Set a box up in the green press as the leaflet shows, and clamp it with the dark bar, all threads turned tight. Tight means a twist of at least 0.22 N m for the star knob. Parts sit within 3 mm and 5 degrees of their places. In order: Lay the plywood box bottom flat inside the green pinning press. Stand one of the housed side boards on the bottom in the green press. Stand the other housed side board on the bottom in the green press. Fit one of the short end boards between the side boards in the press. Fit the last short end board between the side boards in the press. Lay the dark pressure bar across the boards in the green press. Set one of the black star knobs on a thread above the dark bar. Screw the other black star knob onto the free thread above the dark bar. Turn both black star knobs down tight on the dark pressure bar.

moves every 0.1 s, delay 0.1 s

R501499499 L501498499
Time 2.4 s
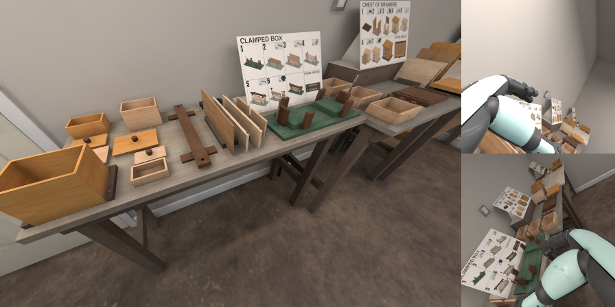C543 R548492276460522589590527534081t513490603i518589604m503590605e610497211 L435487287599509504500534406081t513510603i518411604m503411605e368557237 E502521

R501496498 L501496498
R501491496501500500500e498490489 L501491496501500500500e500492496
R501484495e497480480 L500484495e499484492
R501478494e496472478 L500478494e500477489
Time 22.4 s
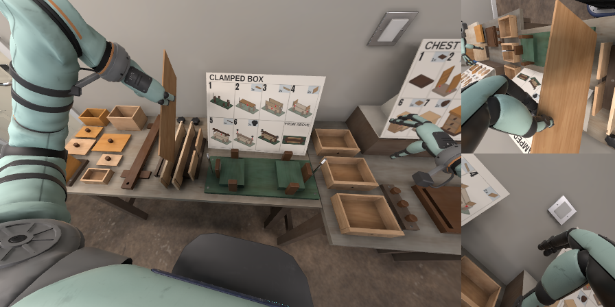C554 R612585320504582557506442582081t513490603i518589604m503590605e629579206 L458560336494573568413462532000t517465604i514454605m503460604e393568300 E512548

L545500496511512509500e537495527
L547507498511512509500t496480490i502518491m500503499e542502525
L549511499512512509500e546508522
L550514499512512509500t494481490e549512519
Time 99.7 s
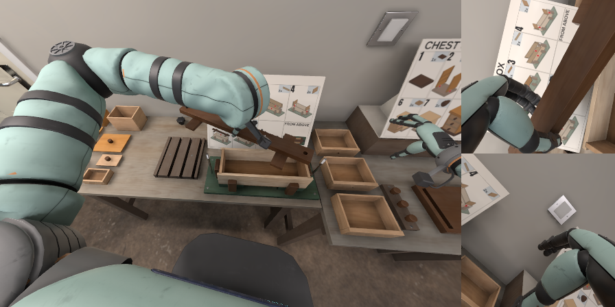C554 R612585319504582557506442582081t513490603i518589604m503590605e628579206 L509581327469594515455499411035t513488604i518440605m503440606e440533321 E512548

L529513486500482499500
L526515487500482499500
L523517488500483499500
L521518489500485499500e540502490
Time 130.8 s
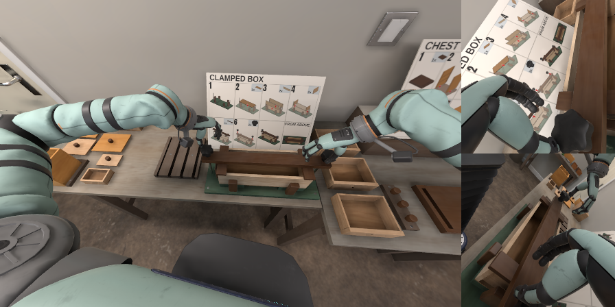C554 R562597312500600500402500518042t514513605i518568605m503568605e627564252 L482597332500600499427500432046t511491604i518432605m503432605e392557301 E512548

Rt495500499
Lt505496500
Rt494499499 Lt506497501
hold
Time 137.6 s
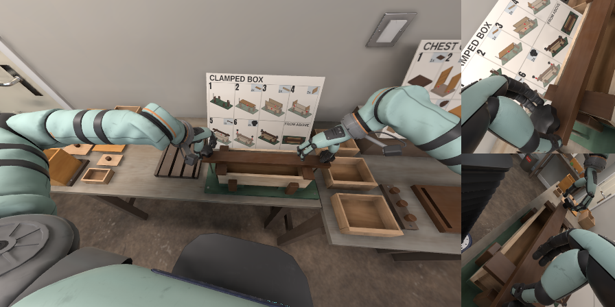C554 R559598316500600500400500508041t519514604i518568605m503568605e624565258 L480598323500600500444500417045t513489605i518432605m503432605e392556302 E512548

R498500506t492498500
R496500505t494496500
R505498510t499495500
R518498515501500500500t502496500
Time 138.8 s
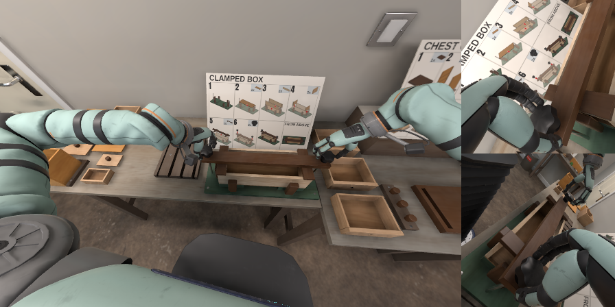C554 R572599316500600500400500507044t512511604i518568605m503568605e627564252 L480598323500600500444500417045t513489605i518432605m503432605e391556301 E512548

hold
hold
R500498499500489500500t500505500i500495500m500495500 L500498498500486500500t500496500i500505500m500505500
R500498499500477500500 L500499499500474500500
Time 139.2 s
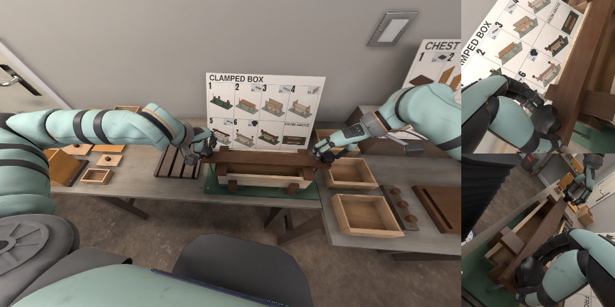C554 R572599315500600500400500507044t512511604i518568605m503568605e627564252 L480598322500600500444500417045t513489605i518432605m503432605e391556301 E512548

R500499500500473500500t500505500i500495500m500495500 L500499500501481500500t500496500i500505500m500505500
R499499500500475500500t500504500i500495500m500498500 Lt499496500i500506500m500505500
R499498499500485500500t500504500i500495500m500501500 Lt499496500i500506500m500505500
Rt500499500i500499500m500499500 Lt500501500i500506500m500502500
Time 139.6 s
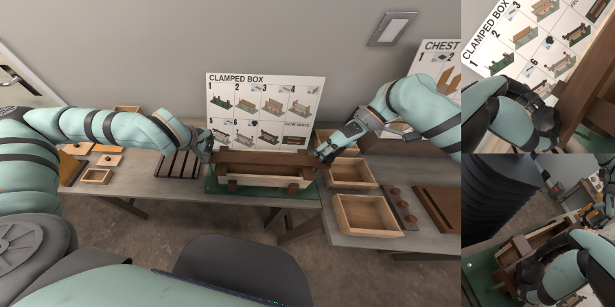C555 R572598316499600500405499468034t513516604i518562606m503563605e622563260 L480598322500600501466501406034t513485605i518439606m503438605e396555305 E512548

Rt501510498i500493498m500496499 Lt500494499i499504499
R500499498500501499500t502521494i500486496m500492498 L500499498500501500500t501483496i499511497m500505498
R500499498500507499500t503529490i499480494m500490497 L500499498499511500500t502472492i499518494m500509497
R500498498500514500500 L500499498500523500500t502471491i499520494m500510497
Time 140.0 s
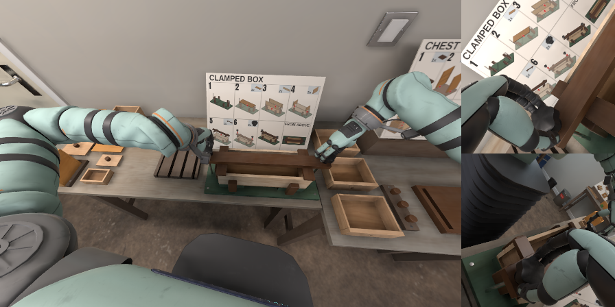C555 R572599315500600500405500469031t513518604i518561605m503562605e622563259 L480598322500600501463501407032t513484604i518440606m503439605e395556304 E512548

R500498498500517500500t503528490i499480494m501489497 L500498498500527500500t502471490i499521493m501511496
R499498499501517500500 L499498498500528500500
R499498499501517500500 L499499498500528500500
R500498499500517500500 L499498499500528499500
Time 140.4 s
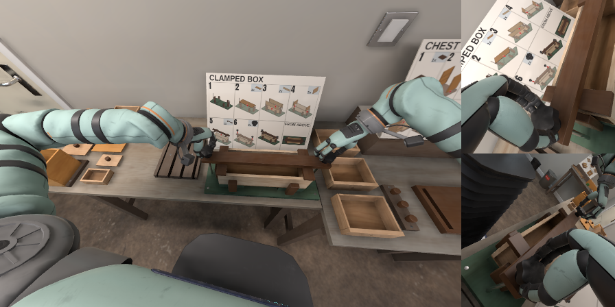C555 R572599315500600500400500490031t511518604i518560605m504562605e625564255 L480598322500600500434500425030t513482604i517440605m503439605e389555299 E512548

R500498499500517500500 L499498499500529499500
R500498499500517500500t506528491 L499498499500528500500
R500498499500517500500 L500498499500528500500
R500498499500517500500 L500498499500528500500e502507503
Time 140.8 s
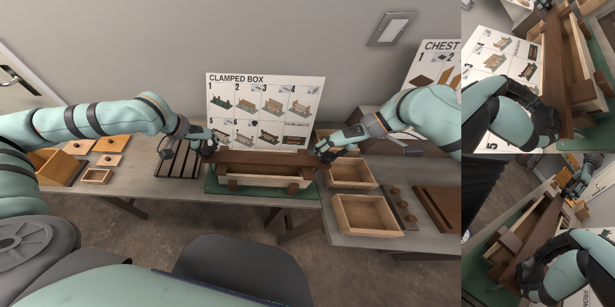C554 R572599316500600500402500519031t510518604i518560605m504562605e628563249 L480598322500600500406500465030t513482604i516440605m504440605e387554296 E512548

R500498499500517500500t507529491 L499498499500528499500
R500498499501517500500 L499498499500528500500
R500498499501518500500t508529490i499482495m499489497 L500498499500528500500
R499498499500518500500 L500498499500528500500
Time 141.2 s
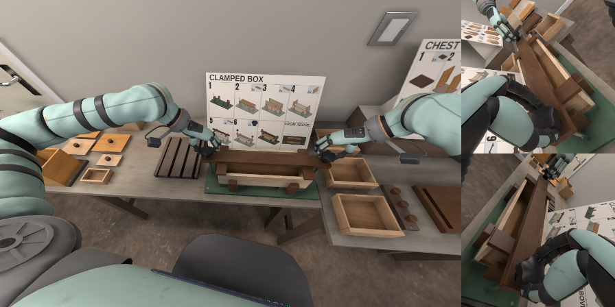C555 R572598316500600500410500544030t510518604i518560605m504562605e630561244 L480598322500600500400500507030t514482604i516440605m504440605e390558299 E512548

R499498499500517501500 L500498499500528500500
R499498499500517501500t511529489m501492497e502499494 L500498499500528500500
R499498499500517500500 L500498499500528500500
R499498499500517500500 L499498499500528500500
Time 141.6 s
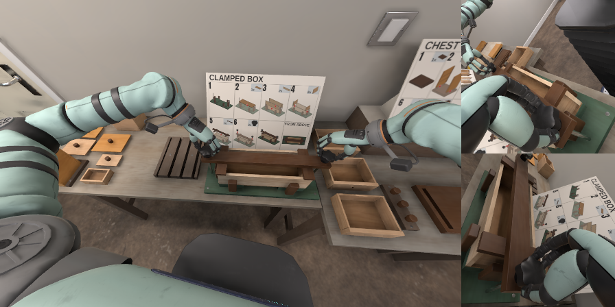C555 R572598316500600500424500565028t508519604i520560605m503560605e631559241 L480598322501600500412501548030t514483604i516440605m504440605e396560304 E512548

R499498499500518500500 L499498499500528500500t499471490i501521493m500510497
R499498499500518500500t513529490i497481494 L500498499501528500500
R499498499500518500500 L500498499501528500500
R499498499500516499500 L499498499500526500500
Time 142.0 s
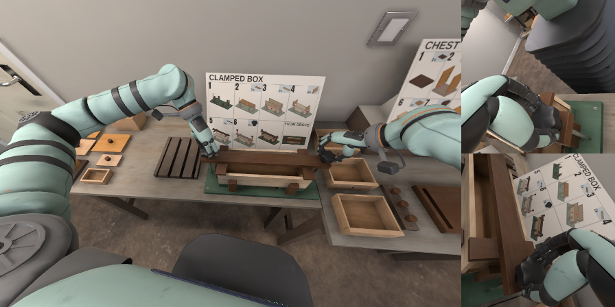C555 R572598315500600500444500583028t507519604i520559605m503560605e632557240 L480598322501600500440501580030t514483604i518440605m503440605e405561310 E512548

R499498499501510499500t516529490 L499498499500517501500
R499498499501505500500
R499498499500502500500t519529489
hold
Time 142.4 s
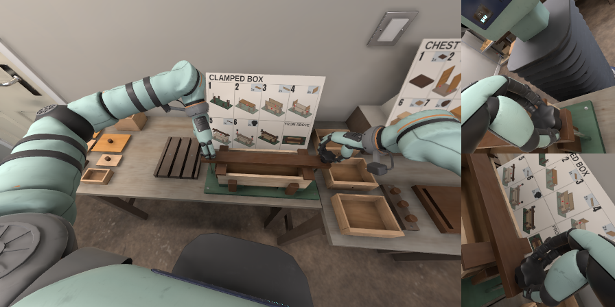C555 R572598315500600501454499589028t506519603i520559605m504560604e632557240 L480598322500600499457501590030t514483604i518440605m503440605e408560312 E512548

hold
Rt520530488i496481493
hold
L499497499
hold
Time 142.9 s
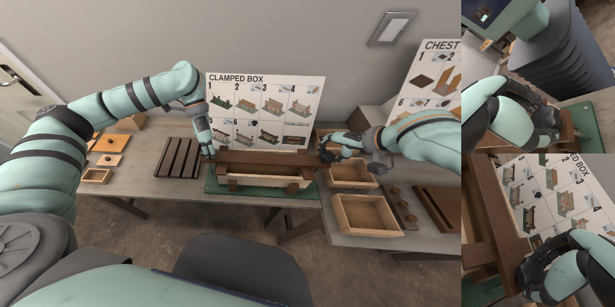C555 R572598315500600500453500588028t507519604i519559605m503559604e632557240 L480598322500600499457500590030t514483604i518440605m503440605e408560312 E512548

Lt498471490
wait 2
Lt498485497i499511498m500505499
Lt501500500i500501500m500501500
Lt500501500i500499500m500499500
Lt500501500i500499500m500498500
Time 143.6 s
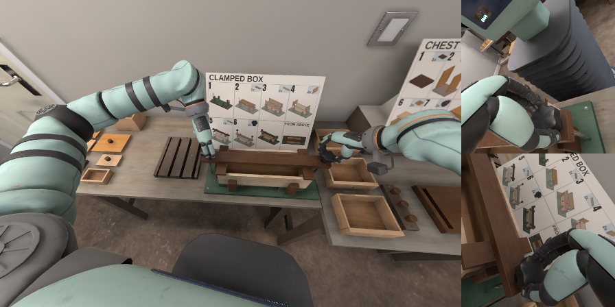C555 R572598315500600500453500588028t508519604i519560605m503559604e632557240 L480598322500600499457500590033t515484605i518439606m503439606e408560312 E512548

Lt499501500i500498500m500498500
Lt499502500i500498500m500497500
Lt499508500i500492500m500493500
Rt518530488i497480493m500493498 Lt499506500i500494500
Lt499504500
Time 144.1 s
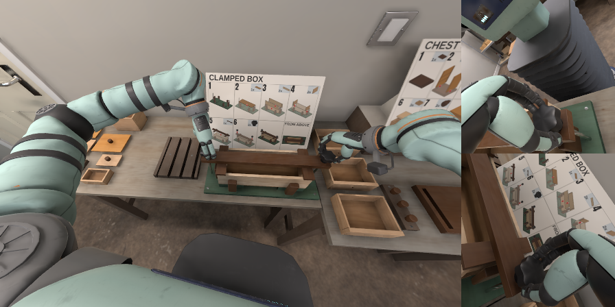C555 R572598315500600500453500588028t508519604i519560605m503559604e632557240 L480598322500600499457500590043t514489605i518433606m503434606e408560312 E512548

Lt499500500
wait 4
L498499499
Rm500494498
L498499499501489499500
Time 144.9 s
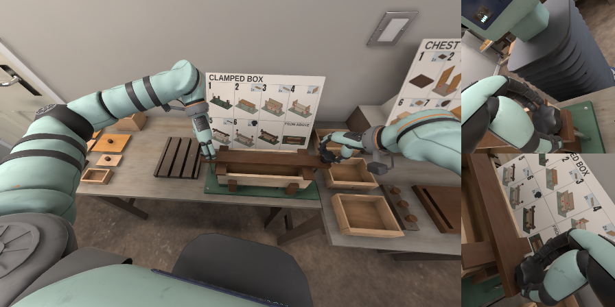C555 R572598315500600500453500588029t509518604i517560605m503559604e632557240 L479598322500600499457500590047t513491605i518431606m503431606e408560312 E512548

L498499499501470500500
L498499499500457500500
L498498499500453499500
L498498499500453499500
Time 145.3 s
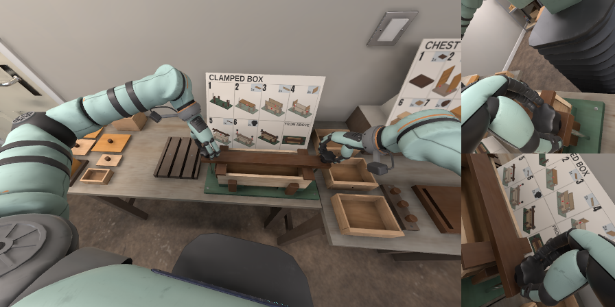C555 R572598315500600500453500588029t509518604i517560605m502559604e632557240 L479598322500600500415500553047t513491605i518431606m503431606e396560304 E512548

L499499500500453500500
L499499500500453500500
L499499499501453499500
L499498498501453499500e492493491
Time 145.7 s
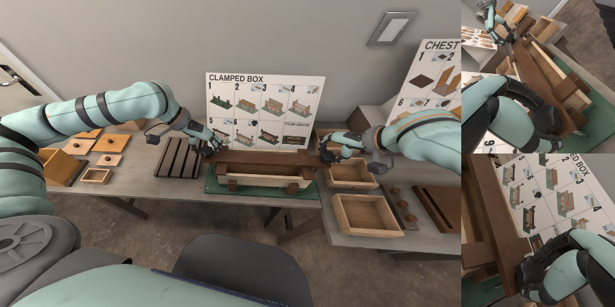C554 R572598316500600500453500588029t509518604i517560605m502559604e632557240 L479598323499600500401499484047t513491605i518431606m503431606e387554297 E512548

L500498498500453499500
L500498499501453499500
L500498499501453500500
L499498500501463500500
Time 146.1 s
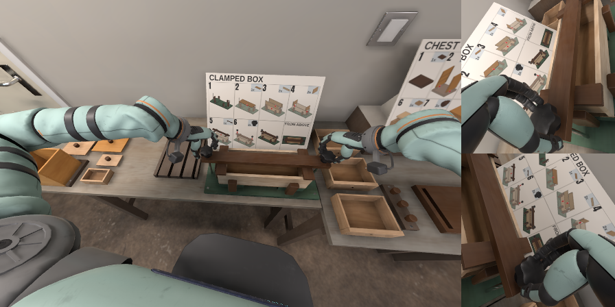C554 R572599316500600500453500588029t509518604i517560605m502559604e632557240 L479598322499600499429499429047t513491605i518431606m503431606e387554297 E512548

L499498500501483500500
L499499499501496500500
hold
Rm500495499
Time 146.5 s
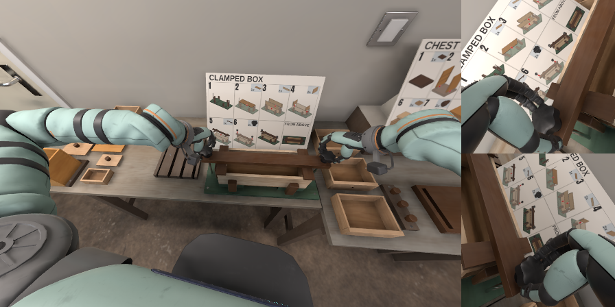C554 R572598316500600500453500588029t509518604i517560605m502559604e632557240 L479598322500600501448500414047t513491605i518431606m503431606e392555302 E512548

L499498499t500495500i500504500m500505500
hold
L499499499500499500500t500495500i500505500m500505500
Lt500496500i500506500m500506500
Lt500496500i500506500m500506500
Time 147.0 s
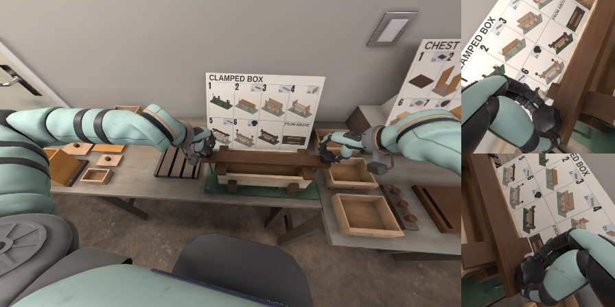C554 R572598316500600500453500588028t509518604i517560605m502559605e632557240 L479598322500600500449500414038t513486605i518435606m503436606e392554302 E512548

Lt500496500i500507500m500506500
Lt500500499i500503499m500502499
Lt500489498i499509498m500505498
L498499498500507500500t501478494i499515495m500508497
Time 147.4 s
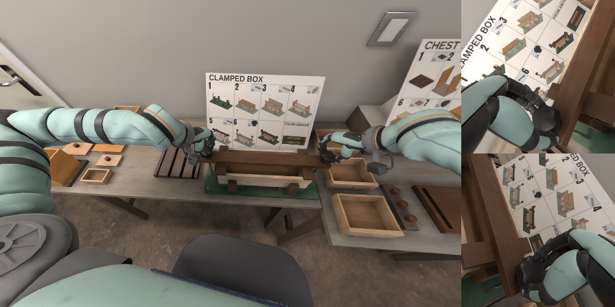C554 R572598316500600500453500588028t509518604i517560605m502559605e632557240 L479598323500600501449500414033t513484604i518439606m503439606e392555302 E512548

L498499498500519500500t502470490i499520493m500511496
L499498498500527500500t502472491i499521494
L499498498500529499500t500472491i500522494m501511497
L499498498500530499500i500522493
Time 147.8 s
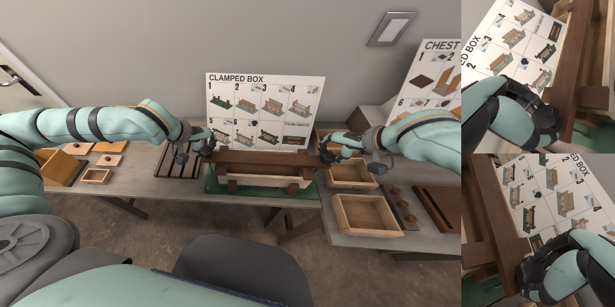C555 R572598315500600500453500588028t509518604i517560605m502559605e632557240 L479598322500600500423500436030t516482604i517438606m502440605e387553297 E512548

L499498498500530500500
L499498498500530500500
L499498498499530499500t496472491i500523493
L499498497499530499500
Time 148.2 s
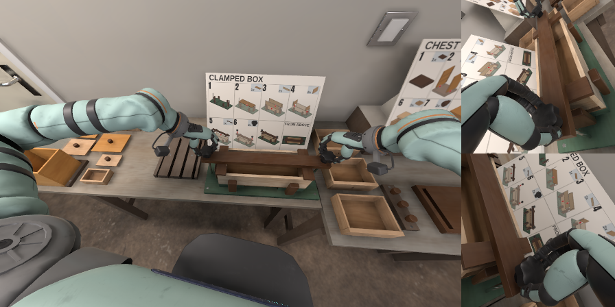C555 R572598315500600500453500588028t509518604i517560605m502559605e632557240 L479598323500600500403500476030t518482604i517438606m503441605e386553296 E512548

L499498497500530500500
L499498497500524500500t493473490m501509497
L499498497500513499500
Lt491473490
